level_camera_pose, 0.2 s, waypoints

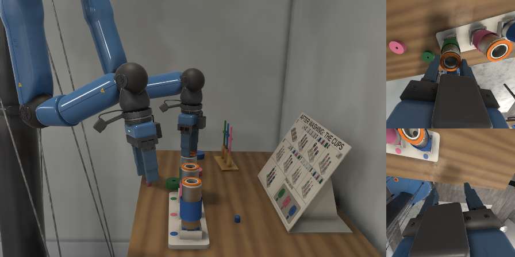R -96 354 870, 18 98 -9, 40 -16 -90, 64. L 1 403 1194, -1 100 -1, -37 -1 -93, 50. Base. Camera 586, 1 27 96, 100 -3 0
R476588467518598491540484410064 L500601549499600499463499407050 B500500500

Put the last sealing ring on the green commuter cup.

L500602549499600499463499407039
